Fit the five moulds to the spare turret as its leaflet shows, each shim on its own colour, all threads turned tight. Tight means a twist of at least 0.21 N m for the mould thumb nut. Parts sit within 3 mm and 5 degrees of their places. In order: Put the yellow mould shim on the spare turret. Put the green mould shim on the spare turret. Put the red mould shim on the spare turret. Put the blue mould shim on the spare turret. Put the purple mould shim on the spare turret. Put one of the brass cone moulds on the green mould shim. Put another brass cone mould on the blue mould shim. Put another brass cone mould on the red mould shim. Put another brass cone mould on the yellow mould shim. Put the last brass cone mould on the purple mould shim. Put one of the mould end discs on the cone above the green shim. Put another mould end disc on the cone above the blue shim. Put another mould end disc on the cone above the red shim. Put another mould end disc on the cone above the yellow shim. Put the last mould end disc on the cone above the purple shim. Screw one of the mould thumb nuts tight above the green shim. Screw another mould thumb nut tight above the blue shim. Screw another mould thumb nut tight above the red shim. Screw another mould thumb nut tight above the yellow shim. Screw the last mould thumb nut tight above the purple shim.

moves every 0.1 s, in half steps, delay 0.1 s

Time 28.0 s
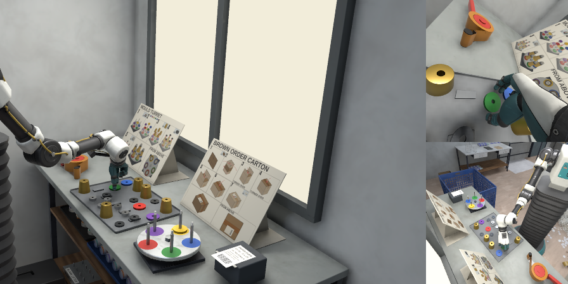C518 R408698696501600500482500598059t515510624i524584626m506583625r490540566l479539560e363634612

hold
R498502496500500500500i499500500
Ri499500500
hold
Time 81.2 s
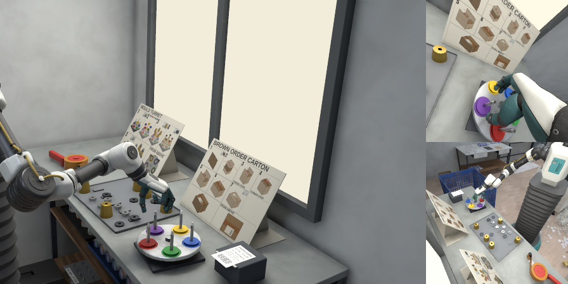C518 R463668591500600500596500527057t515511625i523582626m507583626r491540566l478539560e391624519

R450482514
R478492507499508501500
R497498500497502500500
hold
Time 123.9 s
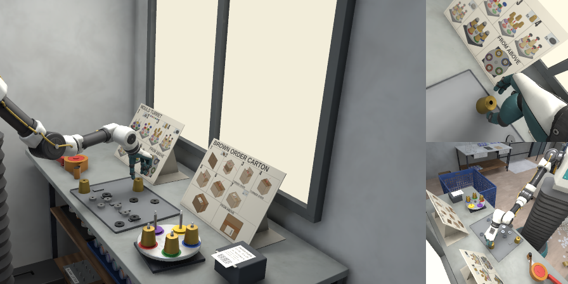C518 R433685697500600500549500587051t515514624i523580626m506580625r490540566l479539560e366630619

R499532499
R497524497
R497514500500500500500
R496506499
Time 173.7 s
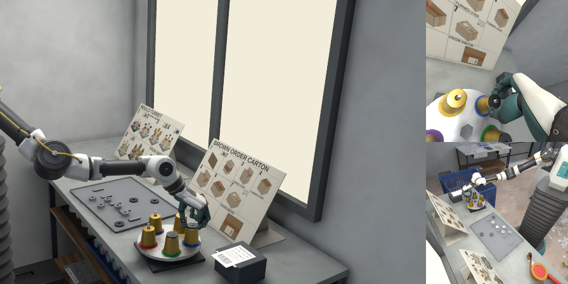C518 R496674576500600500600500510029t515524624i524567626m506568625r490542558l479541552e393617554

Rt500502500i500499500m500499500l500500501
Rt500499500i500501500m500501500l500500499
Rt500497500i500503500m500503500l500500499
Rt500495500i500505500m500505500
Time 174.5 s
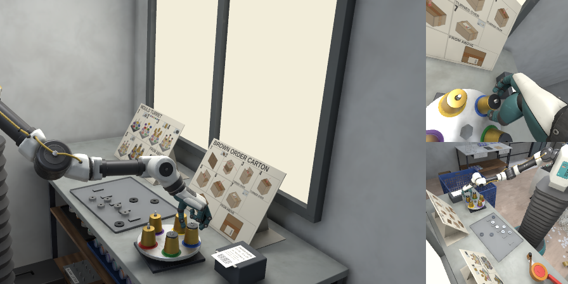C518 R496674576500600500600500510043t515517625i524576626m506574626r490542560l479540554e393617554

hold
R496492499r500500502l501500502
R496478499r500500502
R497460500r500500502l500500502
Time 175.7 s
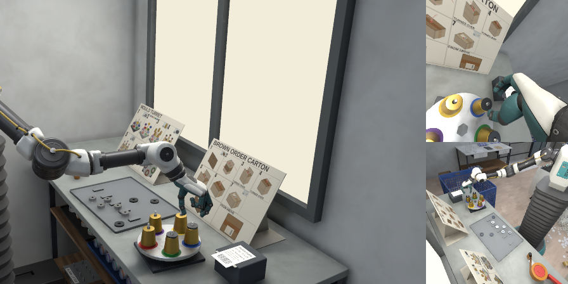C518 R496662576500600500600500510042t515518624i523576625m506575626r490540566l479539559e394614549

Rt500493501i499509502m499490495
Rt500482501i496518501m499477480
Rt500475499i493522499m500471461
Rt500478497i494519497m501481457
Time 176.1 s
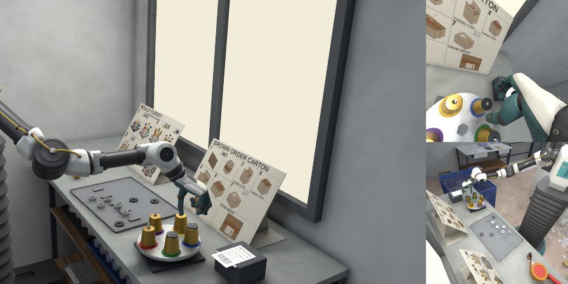C518 R496662576500600500600500510056t515501626i519594627m505550603r490540566l479539559e394614549

Ri496511497m501494473
Rm501499489
Rt501498500m500500497
hold
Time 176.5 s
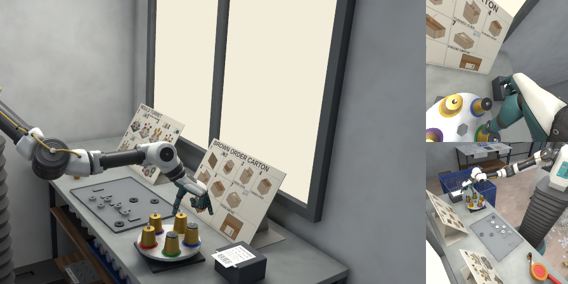C518 R496662576500600500600500510071t515488623i515605624m506544575r490540566l479539559e394614549

Rm500500499
R496496502t500506501i500494501
R479496527500492500500t500511501i500483498
R456496560500480500500t500513501i500484497
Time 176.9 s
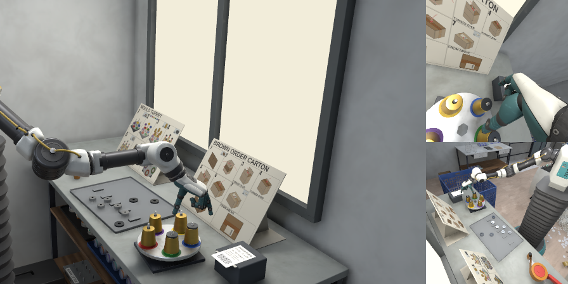C518 R496662576500600500599500510065t515492624i515601625m506544574r490540566l478539559e394614549

R437498588500472500500t500511497i500485488
R430498596501470499500t500511491i501488485
R427500599501470501500t500513483i500495491
R430500599501468501500t500510486i500497495
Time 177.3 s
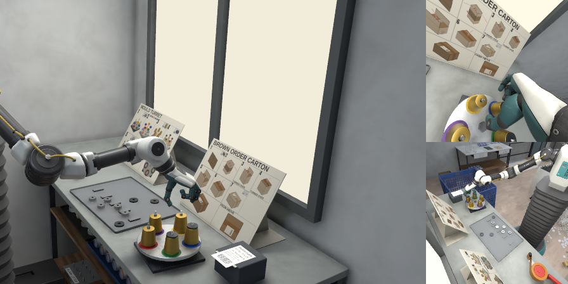C518 R483663595500600500595500530035t516511615i516578610m506544574r490540566l479539559e389621548

R432504600501468501500t500504492i500499498
R433504598500468500500t499502501i500497499
R430506599500468500500t500501499i500500499
R430506599500468500500
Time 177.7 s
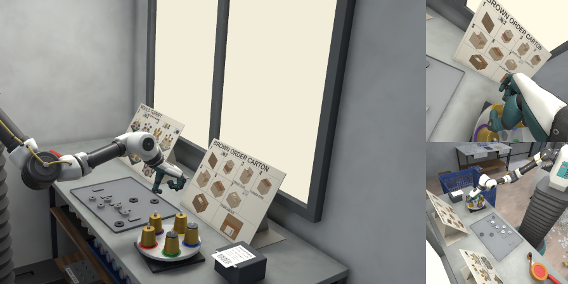C518 R470664614500600500587500550029t515516609i516576608m506544574r490540566l479539559e384628556

R430510599501470501500
R432512597501470501500
R432516597500470500500
R433518596500468500500
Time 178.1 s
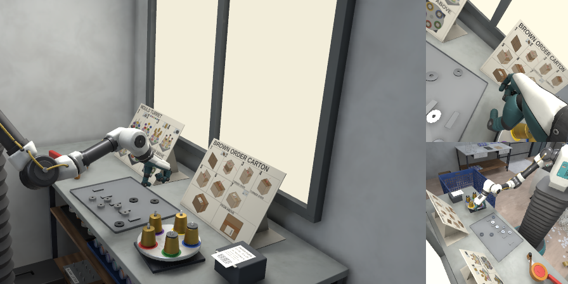C518 R459667631500600500576500565029t516517607i516577607m506544574r490540566l479539559e379633566

R431524594500468500500
R434528591500470500500
R434536591501470499500
R437542591501468499500
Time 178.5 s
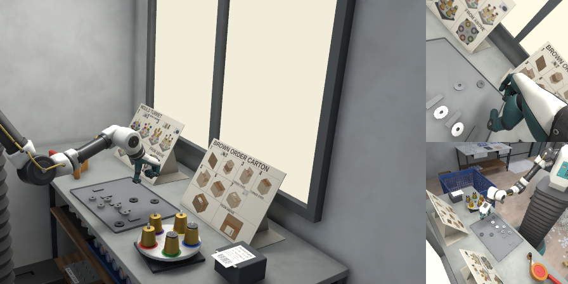C518 R446672650500600500561500579029t516517607i516577607m506544574r490540566l479539559e371637580

R441556581500468500500
R447568574501470501500
R460580553501472501500
R475578534501476499500
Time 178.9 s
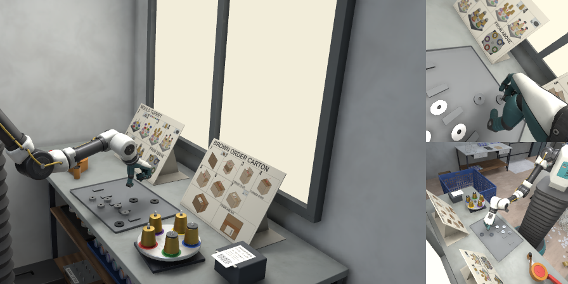C518 R435687667499600500540500592029t516517607i516577607m506544574r490540566l479539559e365637595

R487556515501484499500
hold
R497500500500498500500
hold
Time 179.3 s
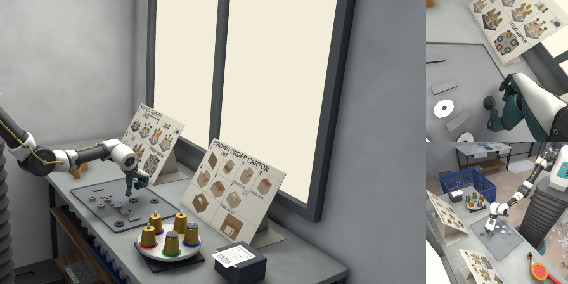C518 R433694669500600500534500594029t516517607i516577607m506544574r490540566l479539559e365636597

hold
R499514499
R499528499
R499536499
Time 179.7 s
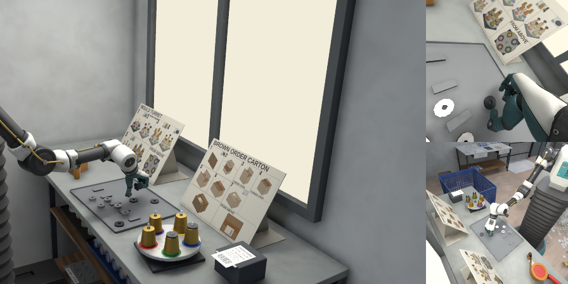C518 R433696669500600500533500594029t516517607i516577607m506544574r490540566l479539559e365635598

R499532499
R499526499
R496520499
hold
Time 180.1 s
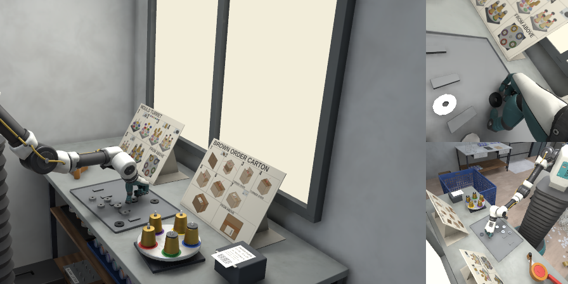C518 R434703669500600500533500594029t516517607i516577607m506544574r490540566l479539559e366634599

R497502500
hold
hold
Rt501506500i500495501
hold
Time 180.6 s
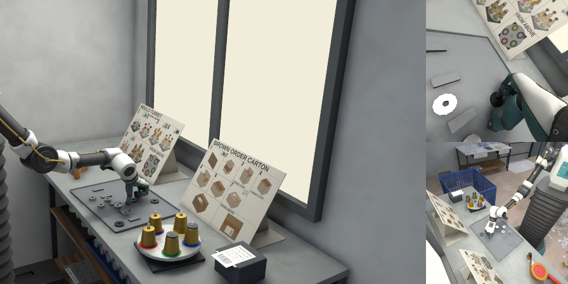C518 R433704669500600500533500594029t516517607i516577607m506544574r490540566l479539559e366634600

hold
Ri501495500
Ri500495500
Ri500500501
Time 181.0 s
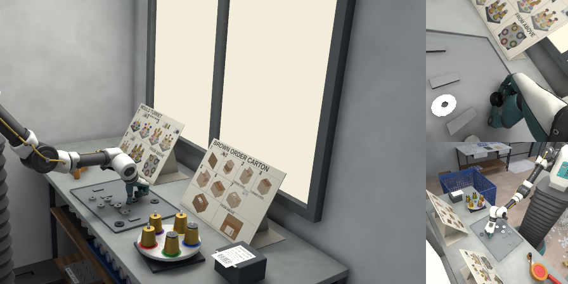C518 R434704669500600500533500594020t517523607i517571607m506544574r490540566l479539559e366634600

Rt500499499i500499499
Rt500503498i501496498m500500497r500500498l500500498
Rt500506498i501493498r500500497l501500497
Rm500500497r500500497
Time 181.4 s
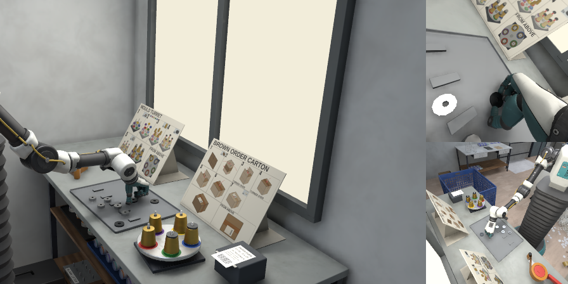C518 R433704669500600500533500594019t517523606i517569606m506544573r490540565l478539558e366634600

R496496499t501507499i501493499m500500497r500500497l501501498
R496490499i501492498m500500497r500500497l500500498
R497482500i501493498m500500497r500500497l500500498
R500474500t500505498i501494498m500500497r500500497l500500498
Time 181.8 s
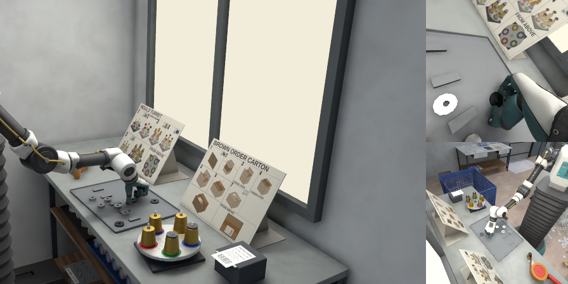C518 R433703669500600500533500594018t517523607i517568607m506544569r490540561l479540555e366634599

R499466499t500503499i500498500m500500497r500500497l500501498
R499452499t500502499m500500497r500501498l500501498
R498434496500496500500i500498499m500501498
R505414480500492500500t501503499i501495499r499502500
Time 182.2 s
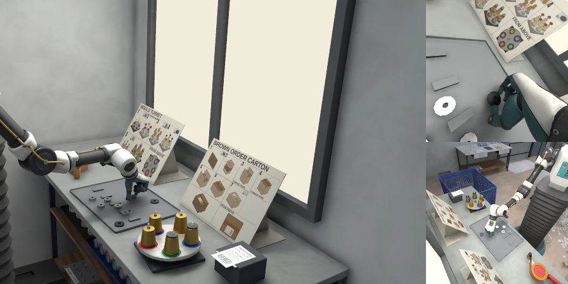C518 R433698669500600500533500594016t517525606i517568608m506544565r491540558l479541553e365635598

R509404460500488500500
R516408437500484500500t500504499i501494498r499501500
R523418418500484500500t500505498i501494497r500501499l500501499
R526434402500484500500t500506498i501493497m500500499r500501498
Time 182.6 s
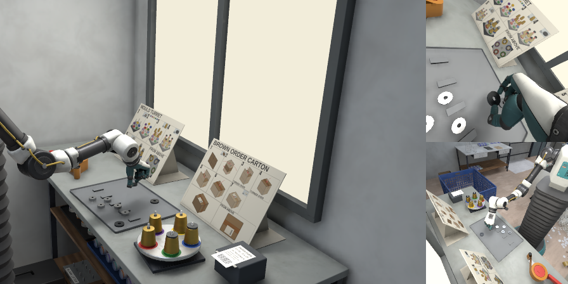C518 R435681662500600500527500596017t518525607i517568608m506545564r490542558l478541552e368637590

R528446397500484500500t500507498i501492497
R528458394499484501500t500508497i502491496
R530462392499484501500m500500499
R530468389500484500500t500507497i501492496
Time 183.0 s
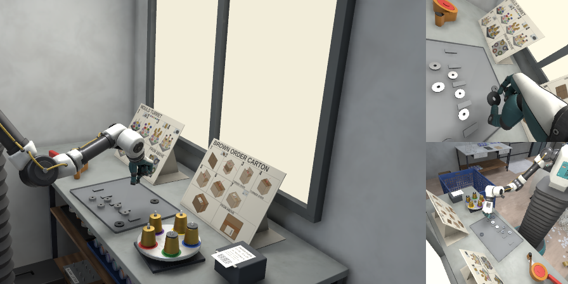C518 R442670640500600500515500599017t517525607i517568608m506545563r490543556l478542551e380632564

R530474389500484500500
R531478388500486500500r500501499l500500499
R531480388501486501500t501506498i501493497
R531484388501486501500t501503498i501495498
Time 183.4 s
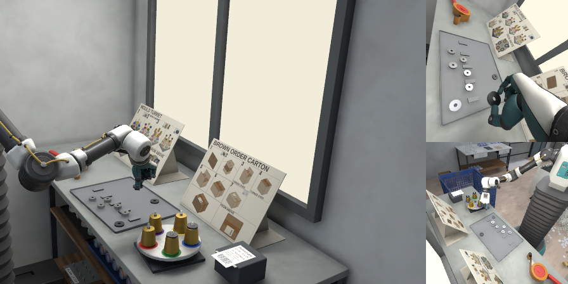C518 R448666618501600500505500600017t517525607i517568608m506545563r490543556l478542551e388619541

R532486386500484500500t501504498m500500501r500500501l501500501
R531488388500484500500t500503498r500499501
R531488391500484500500m500500502r500499502l501499502
R531490388499486501500
